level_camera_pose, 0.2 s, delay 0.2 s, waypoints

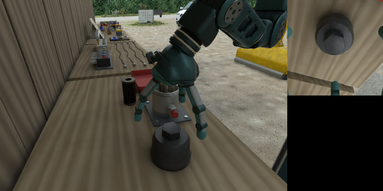R 64 229 334, 0 100 0, 100 0 6, 148, tips 0 -84 152, 73 42 152, -73 42 152. Base. Camera 364, -1 47 88, 100 3 0
R516557333500600500600500506148t500500500i500500500m500500500 B500500500

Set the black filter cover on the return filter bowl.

R516566333500600500600500506126t500513500i488493500m512493500
